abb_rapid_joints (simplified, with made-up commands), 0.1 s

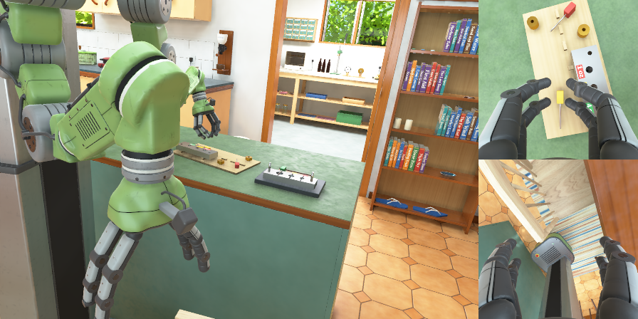R joints 36 -39 70 88 106 164 -162, 327 -371 167, 2 0 -100, -62 -79 -1, 126, tips 18 -74 147, 18 74 147, -18 74 147, -18 -74 147. L joints 90 24 13 65 144 148 86, 175 648 85, 37 -21 -90, -64 -77 -8, 22, tips 18 19 147, 18 -19 146, -18 -20 146, -18 20 146. Torso joints 790. Base. Camera 472 -724 474, -11 94 -33, 99 14 8
T_ROB_R: MoveAbsJ [35.8,-38.7,70.2,87.6,106.5,163.9,-161.5], v10, fine, tool0;
T_ROB_R: g_MoveTo 126.1;
T_ROB_R: Set_thumb [18.4,-73.8,146.7];
T_ROB_R: Set_index [18.4,73.6,146.7];
T_ROB_R: Set_middle [-18.4,73.6,146.7];
T_ROB_R: Set_ring [-18.4,-73.6,146.7];
T_ROB_L: MoveAbsJ [89.8,23.7,12.6,65.3,143.6,148.1,86.2], v10, fine, tool0;
T_ROB_L: g_MoveTo 22.5;
T_ROB_L: Set_thumb [18.4,19.4,146.5];
T_ROB_L: Set_index [18.4,-19.1,146.3];
T_ROB_L: Set_middle [-18.4,-19.8,146.2];
T_ROB_L: Set_ring [-18.4,19.6,146.4];
Set_torso [789.8];
Set_base [0.0,0.0,0.0];

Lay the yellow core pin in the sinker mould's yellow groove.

T_ROB_R: MoveAbsJ [35.8,-38.5,70.1,87.6,106.5,163.9,-161.5], v10, fine, tool0;
T_ROB_L: MoveAbsJ [90.3,24.4,12.2,64.2,143.3,148.5,87.2], v50, fine, tool0;
T_ROB_L: g_MoveTo 22.9;
T_ROB_L: Set_thumb [18.4,19.3,146.4];
T_ROB_L: Set_index [18.4,-19.5,146.2];
T_ROB_L: Set_middle [-18.4,-19.5,146.1];
T_ROB_L: Set_ring [-18.4,19.4,146.5];
Set_base [0.0,-0.1,0.0];
